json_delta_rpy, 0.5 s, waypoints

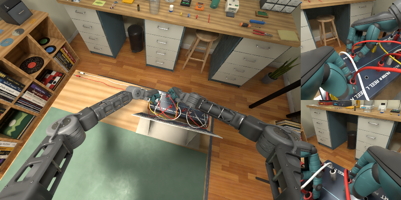R 602 -122 73, 2 52 -85, 100 0 2, 1, tips 17 35 124, 18 58 126, 7 45 62, -10 43 55. L 555 -54 73, -36 -40 -84, -83 56 9, 1, tips 14 -36 124, 16 -58 125, 7 -45 62, -11 -43 55. Base. Head 0 65. Camera 221 0 836, 42 0 -91, 0 -100 0

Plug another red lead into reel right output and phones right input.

{"right": {"position": {"x": 0.0, "y": 0.3, "z": -1.6}, "rotation": {"roll": 0.0, "pitch": 0.0, "yaw": 0.1}, "grip": 0.09, "thumb": {"thumb_x": -0.6, "thumb_y": -5.7, "thumb_z": -0.6}, "index": {"index_x": -2.3, "index_y": 5.7, "index_z": -0.6}, "middle": {"middle_x": 0.0, "middle_y": 0.0, "middle_z": -0.1}, "ring": {"ring_x": 0.0, "ring_y": -1.0, "ring_z": 0.0}}, "left": {"position": {"x": -0.1, "y": 0.0, "z": -1.9}, "rotation": {"roll": 0.0, "pitch": 0.1, "yaw": 0.0}, "grip": 0.11, "thumb": {"thumb_x": 1.6, "thumb_y": 8.3, "thumb_z": 0.0}, "index": {"index_x": -1.0, "index_y": -8.4, "index_z": 0.0}, "middle": {"middle_x": 0.0, "middle_y": 1.4, "middle_z": 9.0}, "ring": {"ring_x": 0.8, "ring_y": 4.0, "ring_z": 10.6}}, "base": {"forward": 0.0, "left": 0.1, "turn_left": 0.0}, "head": {"pan": 0.1, "tilt": 0.0}}
